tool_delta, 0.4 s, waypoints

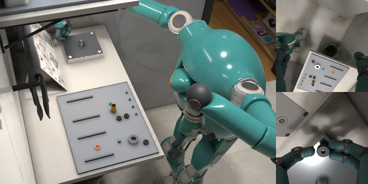R -306 1312 1565, 0 100 1, 37 -1 93, 24, tips 0 -21 130, 12 20 130, -12 20 130. L 222 1030 728, 1 100 0, -76 1 -65, 126, tips 0 75 145, 12 -74 147, -12 -74 147. Base. Camera 1350, 5 74 68, 100 -6 0

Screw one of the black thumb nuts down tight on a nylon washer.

R498500500500500390499t500500499i500499500m500499500 B500500500
